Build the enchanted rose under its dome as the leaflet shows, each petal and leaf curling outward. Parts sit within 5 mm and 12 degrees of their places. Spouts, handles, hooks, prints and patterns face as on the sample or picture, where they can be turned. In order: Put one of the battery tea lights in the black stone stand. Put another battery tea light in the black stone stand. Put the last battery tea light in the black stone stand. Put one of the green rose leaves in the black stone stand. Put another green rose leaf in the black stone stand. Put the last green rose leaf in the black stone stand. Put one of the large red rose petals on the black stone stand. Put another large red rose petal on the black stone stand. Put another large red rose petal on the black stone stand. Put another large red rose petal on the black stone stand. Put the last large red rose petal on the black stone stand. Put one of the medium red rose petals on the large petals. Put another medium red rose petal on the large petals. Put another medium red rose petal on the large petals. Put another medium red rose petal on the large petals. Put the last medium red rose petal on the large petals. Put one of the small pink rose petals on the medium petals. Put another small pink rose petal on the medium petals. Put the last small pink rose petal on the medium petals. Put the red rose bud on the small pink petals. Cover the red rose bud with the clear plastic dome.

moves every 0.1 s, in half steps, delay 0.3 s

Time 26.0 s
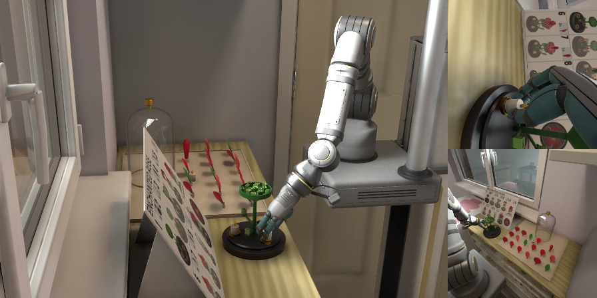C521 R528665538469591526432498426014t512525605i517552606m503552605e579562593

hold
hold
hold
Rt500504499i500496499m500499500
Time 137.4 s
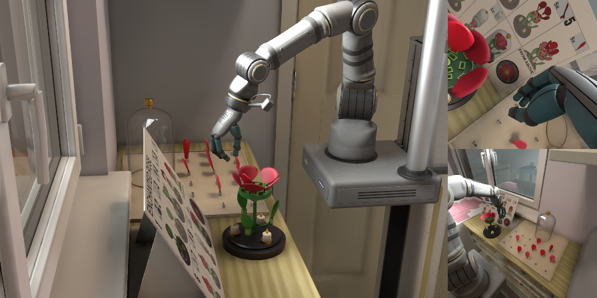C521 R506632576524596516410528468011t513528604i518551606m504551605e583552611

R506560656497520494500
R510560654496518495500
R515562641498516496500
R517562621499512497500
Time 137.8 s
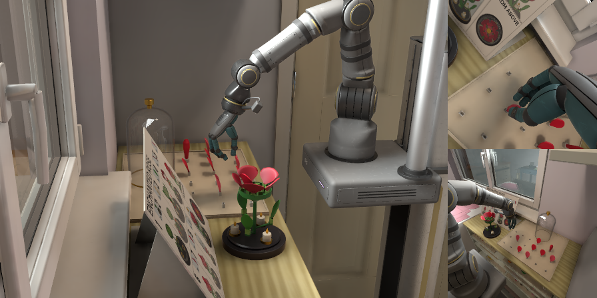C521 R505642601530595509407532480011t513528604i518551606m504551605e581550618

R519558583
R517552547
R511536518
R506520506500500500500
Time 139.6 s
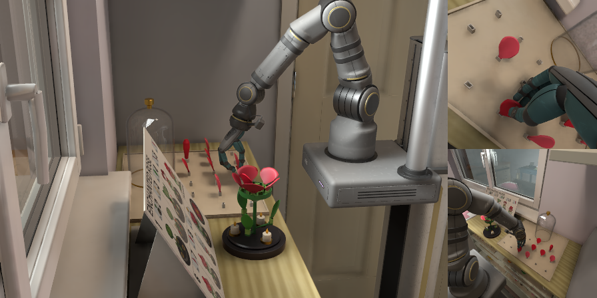C521 R512662627533594504407533488011t513528604i518551606m504551605e573552620

Ri500494500m500496500
Rt500504500m500495500
Rt500504500i500495500m500495500
Rm500495500
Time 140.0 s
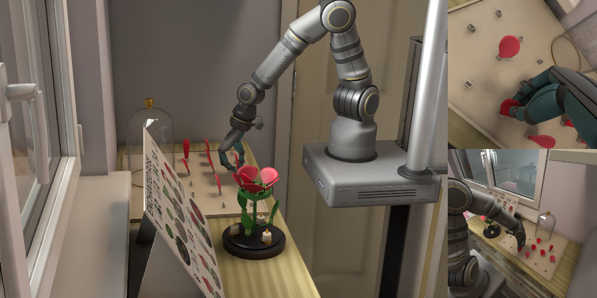C521 R512663627533594504407533488005t513530604i518547605m504549605e572552620

Rt500502499i500497499m500500499
Rt501506498i500496498m500500499
Rt501511496i499494497m500499498
hold
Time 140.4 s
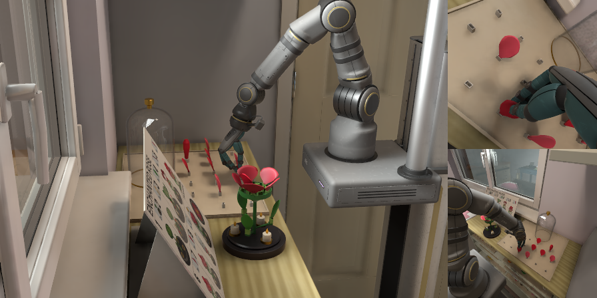C521 R512663627533594504407533488000t513532605i518544606m504544606e572552620

Ri499493497m500497498
R499494502m500497499
R497484501
R497472501
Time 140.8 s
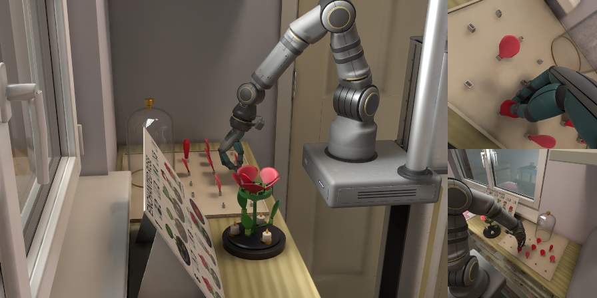C521 R512663627533594504407533488000t512533604i517544605m504545604e572552620

R496462500
R496460500
R497466501
R497478501
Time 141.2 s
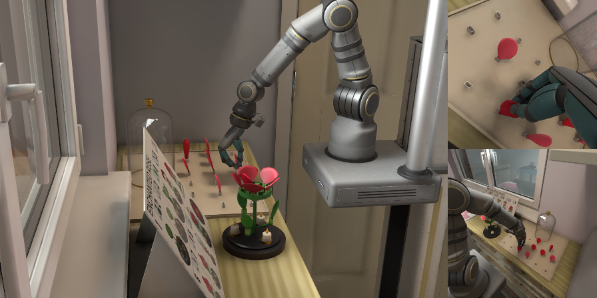C521 R512660627533594504407533488000t512533604i517543605m504545605e574551621

hold
hold
hold
hold
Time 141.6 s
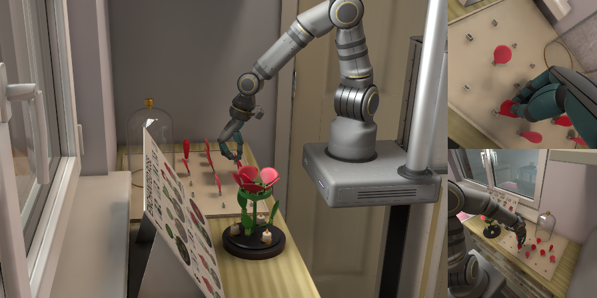C521 R511655627533594504407533488000t512533604i517543605m504545605e578550623

R495490485500504500500
R490478466500510500500
R480458435499518502500
R477440408499526502500
R477424385501534503500e531496490
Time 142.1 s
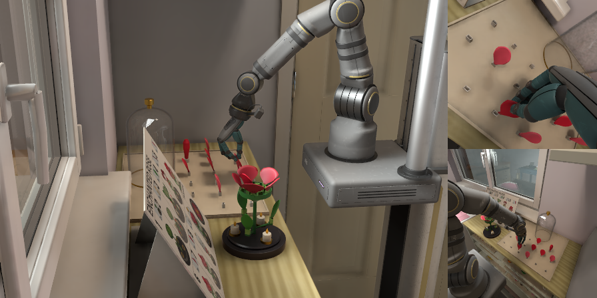C521 R511654625533594504406533490000t512533604i517543605m504545605e579550623

R483414370501538503500e529498487
R490408362501540505500e525500477
R495406361501542505500e519504467
R501406359501542505500
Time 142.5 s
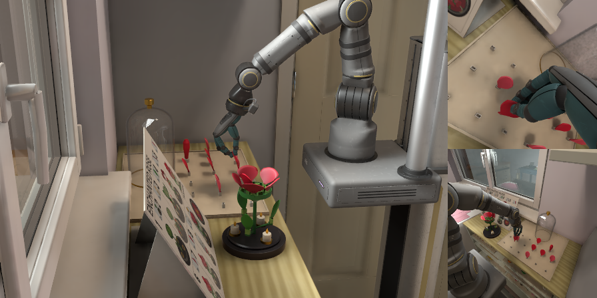C521 R507643608532595499406532505000t512533604i517543605m504545605e583549622

R508406359502544504500
R513406359502542504500
R517408359501542503500
R522418355501542503500
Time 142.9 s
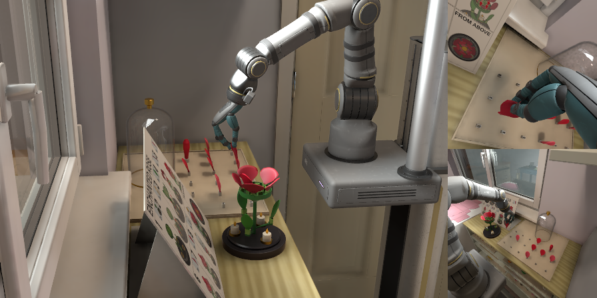C521 R507629588529596494408530524000t512533604i517543605m504545605e585550618

R523438361501542503500
R520498391502532501500
R513556429502520501500
R505584468500510500500
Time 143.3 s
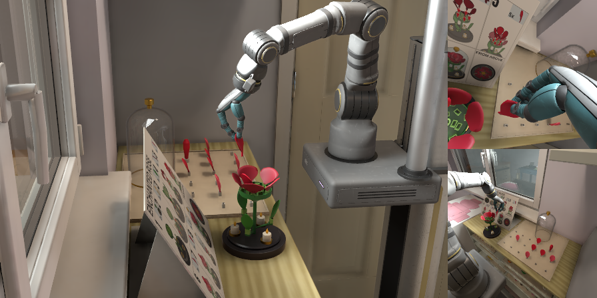C521 R510614562524596488417527549000t512533604i517543605m504545605e587556601

R502576489t502510496
R500546500
hold
hold
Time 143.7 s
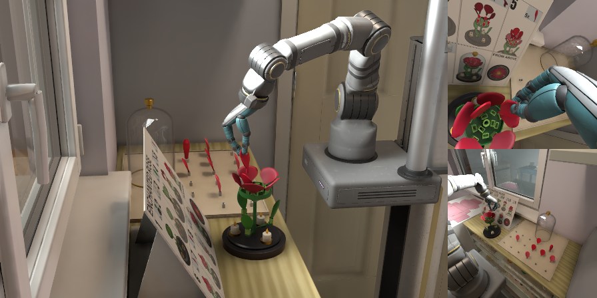C521 R512623552522597487422526557000t512533604i517543605m504545605e586561592

hold
hold
R498504503499498502500e506502494
R498506503499496502500
R498510503
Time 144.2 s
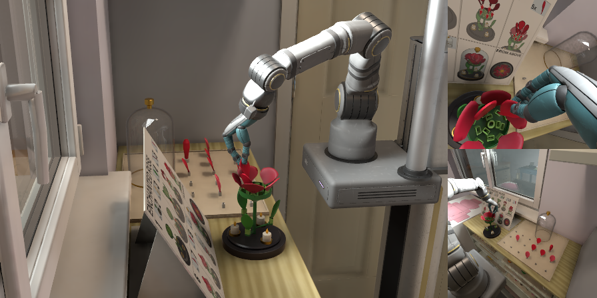C521 R512626552522596486422526556000t513534604i517543605m504545605e587561592

R498512503
R501512503
R502514501
R502514501
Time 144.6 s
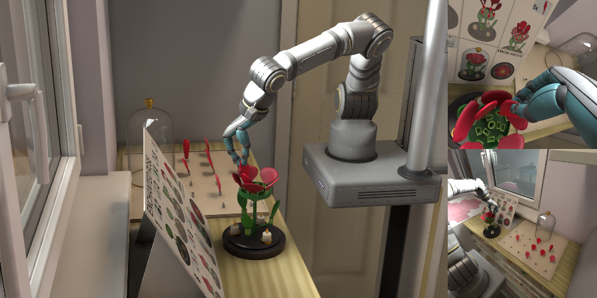C521 R512627552522597486421526555000t513534604i517543605m504545605e587562591

R501516503
R501518503
R499520502
R500516500
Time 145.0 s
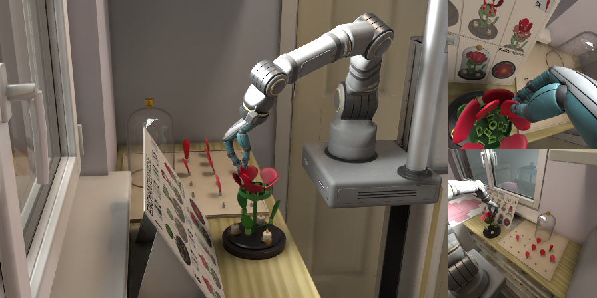C521 R512629552522597486420526555000t513534604i517543605m504545605e588562591

hold
hold
R500504500t501507498i500495498m500498499
R499502502t500502500i500498500m500499500
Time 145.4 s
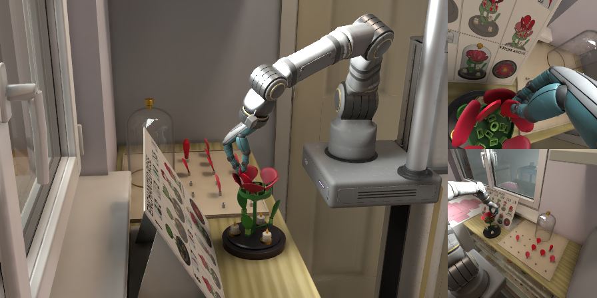C521 R512631552522597486420526555000t513534604i517543605m504545605e587562590

R499500502t500499500i500501500m500501500
Rt500499500
R499498502t500499500i500502500m500502500
R499494502t500499500i500502500m500502500
R495480504
R491466511500498500500
R482464538500492500500i500501500m500501500
R473474570500486500500t500501500
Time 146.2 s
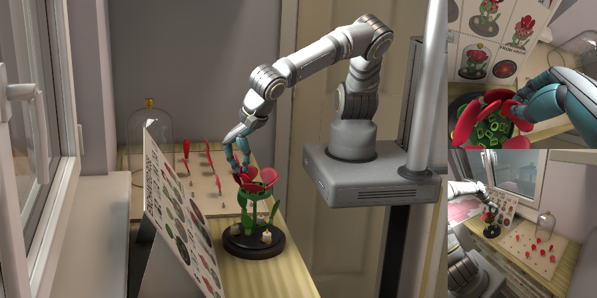C521 R512631552522597486421526555003t512531604i518546605m504547605e587562590

R466500605498476499500t501499500i500503500m500501500
R464524629498470496500t501497500i500504500m500503500
R464540646498466496500
R464546650498466496500
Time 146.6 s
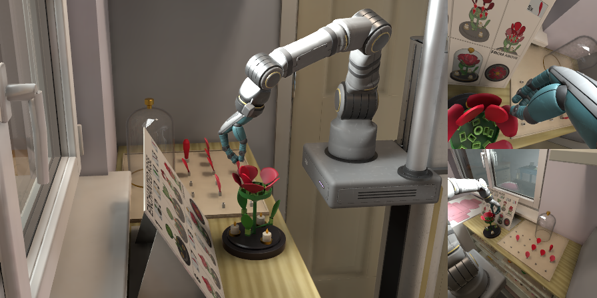C521 R508626561523597488417526550004t512531604i518547605m504548605e587558596

R464548650498466496500
R465548648498466496500t500499500
R464548650499464497500
R464546650499464497500
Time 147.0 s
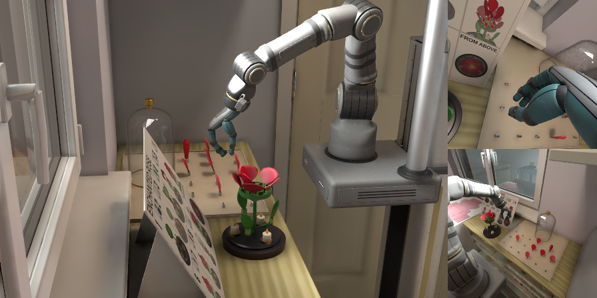C521 R503632582527596490411528535010t513528604i518551605m504551605e584553606

R464546650499464497500
R464548650499464497500
R464548650499464497500
R465548648499466497500
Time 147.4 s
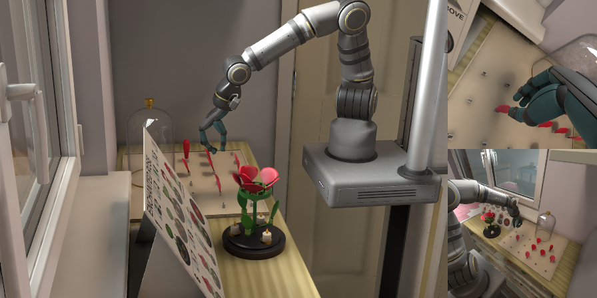C521 R497640606530595495406531516011t513528604i518551605m504551605e579552614

R469552637499468497500
R474556617501472498500e427534529
R482556578501482498500
R490550541
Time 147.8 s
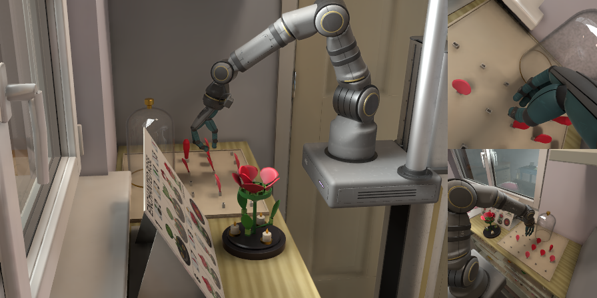C521 R492648629533594500406533498011t513528604i518551605m504551605e568554619

R496534514
hold
hold
hold
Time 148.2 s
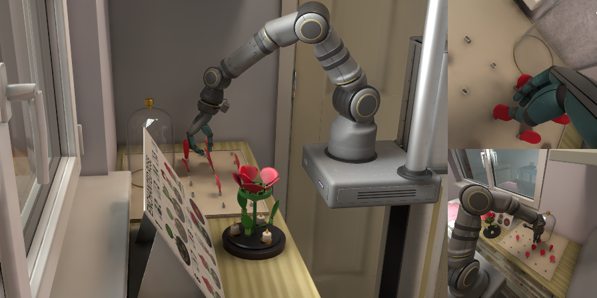C521 R489656642534594504407534488011t513528604i518551605m504551605e558559622

hold
R505508503
R511518504
R513526505
R511526504
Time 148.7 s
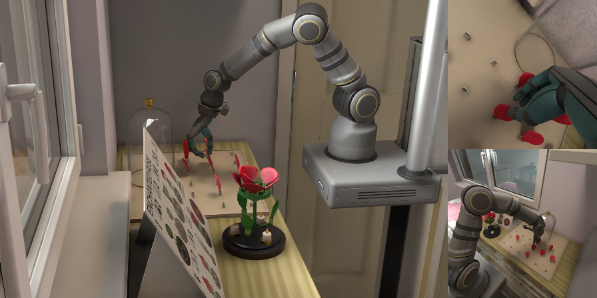C521 R489658642534594504407534488011t513528604i518551605m504551605e557560623

R508520502
hold
hold
Rt500501501i500497500m500498501
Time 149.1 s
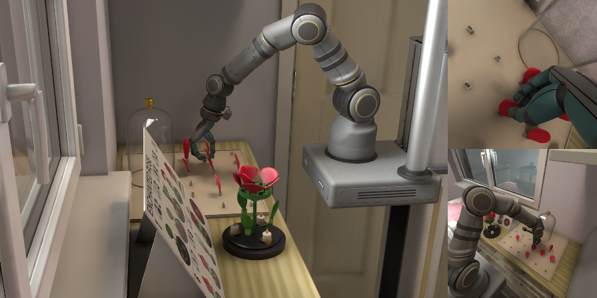C521 R491662642534594504407534488011t513528604i518551605m504551605e556560623

Rt500504501i500495500m500496501
Rt500504500i500494500m500495500
Rt500506500i500494500m500494500
R500498500t500506500i500495500m500494500
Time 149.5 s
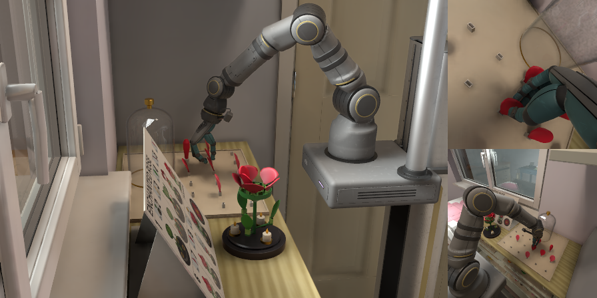C521 R491663642533594504407534488008t513529605i518549606m504550606e556560623

R500492500t500504500
R498486499t500504498i499496498m500499499
R497472501t501509496i499494497m500499498
R497462501t501513495i499493497m500498498
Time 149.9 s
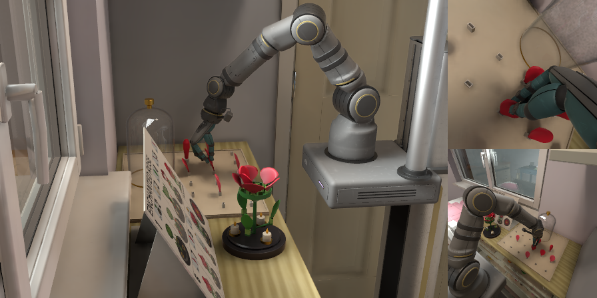C521 R491662642533594504407534488000t513532606i518544606m503544606e556560623

R497460501i500495498m500497498
R497466501i500496498
R497478501t502512495i500497498
hold
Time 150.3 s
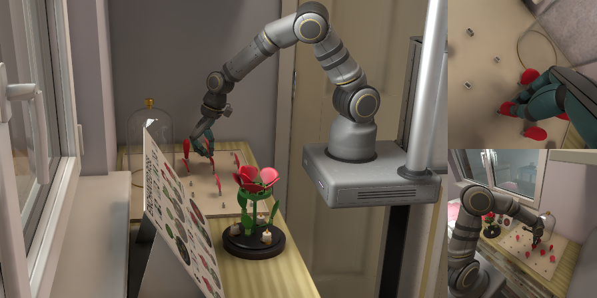C521 R491657642533594504407534488000t512532605i517541605m503544605e558559623

hold
hold
R502492485500492500500
R506484466500484500500
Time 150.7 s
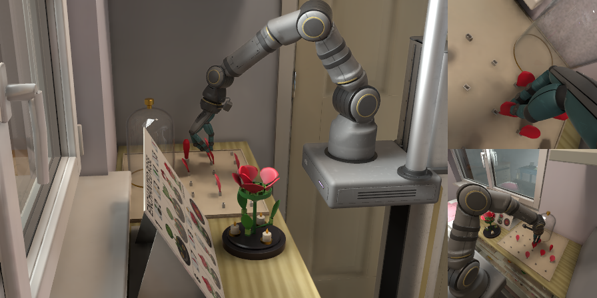C521 R491655642533594504407534488000t512532604i518541605m503544605e559558623

R510470434499470502500
R516456410499458502500
R521446385499448502500
R527438370499442502500
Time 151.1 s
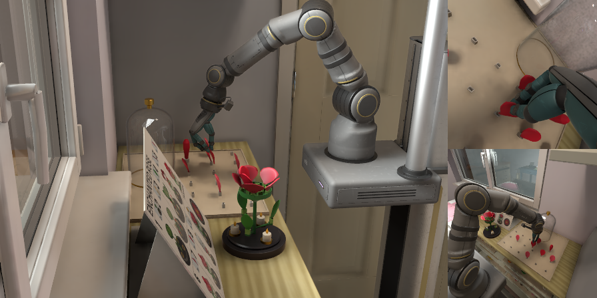C521 R491653639533594506407534484000t512532604i518541605m503544605e560557623

R530434360499438502500
R533432360499436502500
R536432359499434502500
R538434360499434502500t503512496
